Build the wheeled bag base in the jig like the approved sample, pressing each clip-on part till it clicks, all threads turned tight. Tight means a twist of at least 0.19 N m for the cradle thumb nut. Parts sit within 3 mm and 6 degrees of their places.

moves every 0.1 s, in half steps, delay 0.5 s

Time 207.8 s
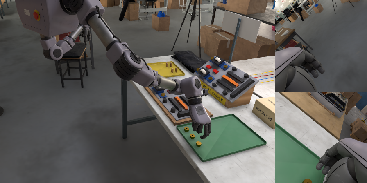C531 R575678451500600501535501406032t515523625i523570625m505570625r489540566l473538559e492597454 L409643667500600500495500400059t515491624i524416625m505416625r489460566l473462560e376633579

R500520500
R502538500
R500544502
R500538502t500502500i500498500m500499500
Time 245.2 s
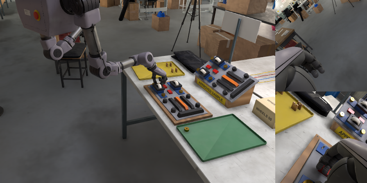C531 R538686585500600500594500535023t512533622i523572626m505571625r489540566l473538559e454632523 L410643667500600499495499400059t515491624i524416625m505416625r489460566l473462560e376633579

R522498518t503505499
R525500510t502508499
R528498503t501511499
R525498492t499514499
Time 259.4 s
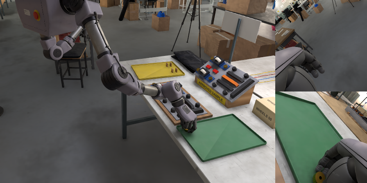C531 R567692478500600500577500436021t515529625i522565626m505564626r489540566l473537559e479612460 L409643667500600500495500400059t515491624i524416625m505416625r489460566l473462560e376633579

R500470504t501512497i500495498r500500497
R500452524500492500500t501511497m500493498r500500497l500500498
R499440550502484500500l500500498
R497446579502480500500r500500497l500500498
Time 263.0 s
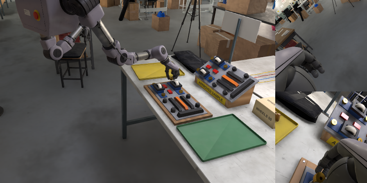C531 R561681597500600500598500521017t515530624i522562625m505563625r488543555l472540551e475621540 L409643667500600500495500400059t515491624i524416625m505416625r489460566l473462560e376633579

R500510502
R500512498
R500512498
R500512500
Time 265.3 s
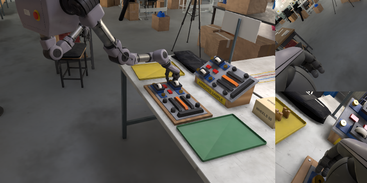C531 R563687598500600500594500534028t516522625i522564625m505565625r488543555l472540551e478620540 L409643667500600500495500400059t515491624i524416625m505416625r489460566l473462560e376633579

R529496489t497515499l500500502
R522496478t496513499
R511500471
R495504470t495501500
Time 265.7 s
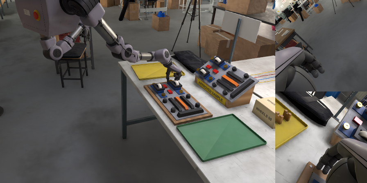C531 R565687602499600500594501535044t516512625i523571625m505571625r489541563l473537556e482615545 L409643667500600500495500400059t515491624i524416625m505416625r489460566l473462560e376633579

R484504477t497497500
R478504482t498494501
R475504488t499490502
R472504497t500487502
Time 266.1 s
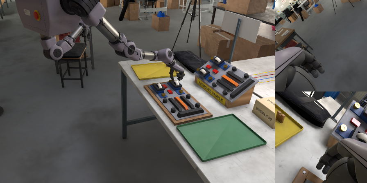C531 R570686601500600500594500534028t516529623i523572625m505571625r489540566l473537559e485612546 L410643668500600500495500400059t515491624i524416625m505416625r489460566l473462560e376633579

R473504509t501485502
R480502520t503487502
R494498527t504492501
R508498525t504497501
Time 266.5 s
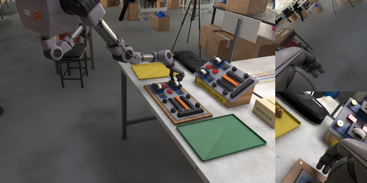C531 R568686596501600500594499535023t513534622i523572625m505571625r489540566l473537559e482617541 L410643667500600500495500400059t515491624i524416625m505416625r489460566l473462560e376633579

R516500523
R522498518t503504500
R525496512t502508499
R528496501t501511499
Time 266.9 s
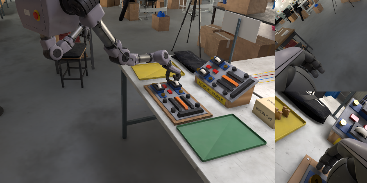C531 R563687598500600500594500535039t513518625i523572625m505571625r489540566l473537559e479620539 L409643667500600500495500400059t515491624i524416625m505416625r489460566l473462560e376633579

R525498492t499514499
R522498480t496514499
R510500473t494511498
R501500466
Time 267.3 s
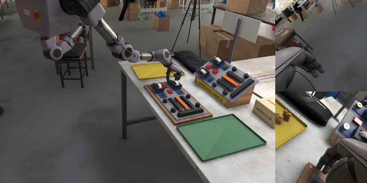C531 R566687602500600500594500535046t517510625i523572625m505571625r489540566l473537559e482615545 L409643667500600500495500400059t515491624i524416625m505416625r489460566l473462560e376633579

R487506469t492501499
R476506476t493496501
R473506486t495493502
R471506495t498488503
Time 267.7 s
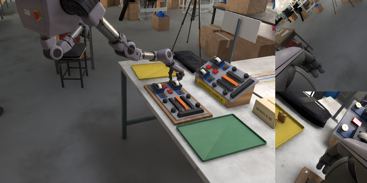C531 R570686602500600501594500534032t522525624i523572625m505571625r489540566l473537559e485612546 L409643668500600500495500400059t515491624i524416625m505416625r489460566l473462560e376633579

R472506507500500502500t500486503
R477506514t503486502
R487504515t505489502
R495500509t507494501
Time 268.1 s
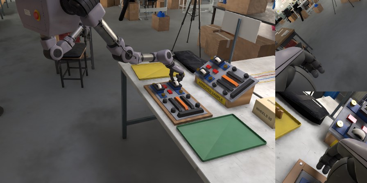C531 R568686596501600500594499534022t512534621i523572625m505571625r489540566l473537559e482617541 L410643667500600500495500400059t515491624i524416625m505416625r489460566l473462560e376633579

Rt505498500
Rt504502500
Rt501505500
Rt499506500
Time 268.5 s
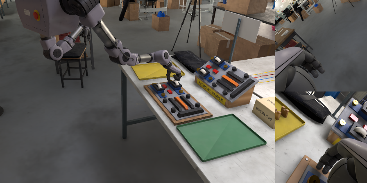C531 R564687597500600500594500535037t510519624i523572625m505571625r489540566l473537559e479620539 L409643667500600500495500400059t515491624i524416625m505416625r489460566l473462560e376633579

R502500504t499505499
R505500514t499505499
R512500521t499506499
R520498522t500507499
R526496518t502510499
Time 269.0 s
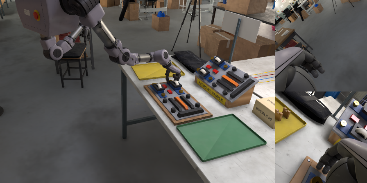C531 R563687598500600500594500535039t516517625i523572625m505571625r489540566l473537559e479620540 L409643667500600500495500400059t515491624i524416625m505416625r489460566l473462560e376633579

R531496509t502514499
R532496495t500516498
R527496484t498515498
R514500475t496509498
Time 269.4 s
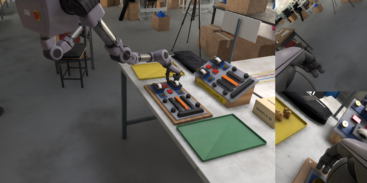C531 R564687600500600500594500535041t513516625i523572625m505571625r489540566l473537559e480617542 L409643667500600500495500400059t515491624i524416625m505416625r489460566l473462560e376633579

R502502474t496503499
R488504477t497498500
R480502480t498494501
R476504484t498491502
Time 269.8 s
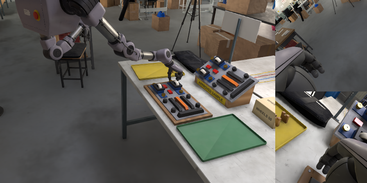C531 R568687603500600501594500534035t519522625i523572625m505571625r489540566l473537559e485612547 L409643668500600500495500400059t515491624i524416625m505416625r489460566l473462560e376633579

R473506492t499488503
R470506505t500486503
R475506514t502485503
R486502523t505488502
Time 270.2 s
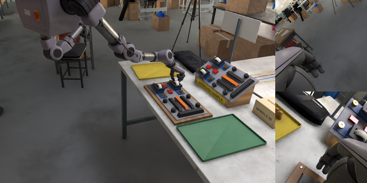C531 R570686598500600501594500534023t515533622i523572625m505571625r489540566l473537559e484615543 L410643668500600500495500400059t515491624i524416625m505416625r489460566l473462560e376633579

R501498528t505494501
R510498523
R518498520t502502500
R523498514t501506499
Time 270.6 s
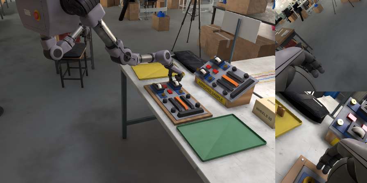C531 R565687595500600500594500535029t511527623i523572625m505571625r489540566l473537559e480620539 L410643667500600499495499400059t515491624i524416625m505416625r489460566l473462560e376633579

R527498508t501509499
R526498496t500512499
R525496486t498514499
R516498476t495513498
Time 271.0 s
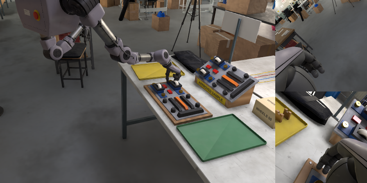C531 R564687600500600500594500535044t515513625i523572625m505571625r489540566l473537559e480617543 L409643667500600500495500400059t515491624i524416625m505416625r489460566l473462560e376633579

R507500469t494511498
R497502466t492505499
R481506470t492499500
R472506480t493495501
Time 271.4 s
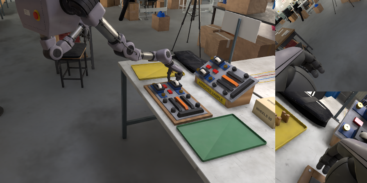C531 R567687603499600501594500534045t519512625i523572625m505571625r489540566l473537559e485612547 L409643668500600500495500400059t515491624i524416625m505416625r489460566l473462560e376633579

R471506491t495490502
R472506501t498487503
R475506510t501485503
R482506520t504486502
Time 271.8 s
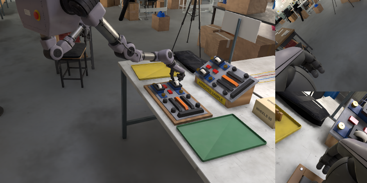C531 R570686598500600501594499534025t518531622i523572625m505571625r489540566l473537559e484615543 L410643667500600500495500400059t515491624i524416625m505416625r489460566l473462560e376633579

R494502527t506491501
R507500528t506497501
R518498522t506502500
R523500514t504506500
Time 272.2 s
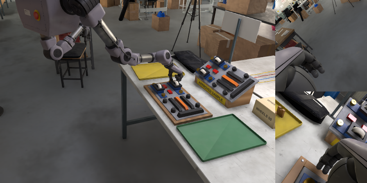C531 R566686596501600500594499534026t509530622i523572625m505571625r489540566l473537559e480619539 L410643667500600499495499400059t515491624i524416625m505416625r489460566l473462560e376633579

R527498506t503509500
R528498495t501513499
R525498486t498515499
R516500476t496513498
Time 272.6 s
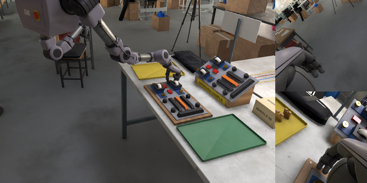C531 R564687600500600500594500535044t513513625i523572625m505571625r489540566l473537559e480617543 L409643667500600500495500400059t515491624i524416625m505416625r489460566l473462560e376633579

R505500469t494510499
R493502466t492504499
R479506472t493499500
R472508480t494494501
